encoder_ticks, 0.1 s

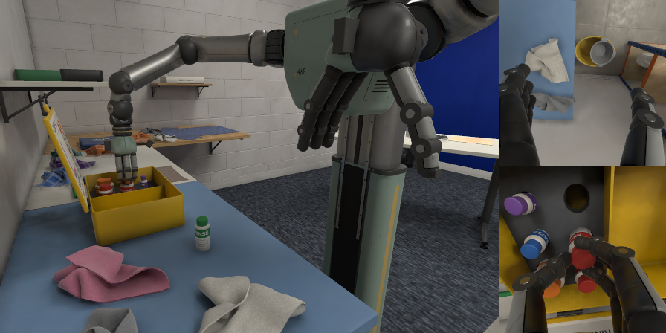R joints 96 52 -123 77 -59 12 27, 573 -423 103, 4 7 -100, -1 100 7, 27, tips 0 -22 144, 23 -1 143, 0 22 147, -23 4 146. L joints 152 65 -139 127 -85 23 53, 399 368 342, 0 1 -100, -2 100 1, 126, tips 0 76 145, 23 -74 147, 0 -74 147, -23 -74 147. Torso joints 771. Base. Camera 676 580 412, -49 -83 -28, -86 51 1
3141,2642,648,2929,1375,2186,2354,27,0,-22,144,23,-1,143,0,22,147,-23,4,146,3776,2790,465,3487,1080,2311,2650,126,0,76,145,23,-74,147,0,-74,147,-23,-74,147,771,0,0,2048

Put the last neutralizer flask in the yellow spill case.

3134,2642,648,2926,1381,2184,2353,12,0,-12,140,23,-2,143,0,7,141,-23,5,146,3776,2791,465,3488,1080,2311,2650,126,0,76,145,23,-74,147,0,-74,147,-23,-74,147,771,0,0,2048
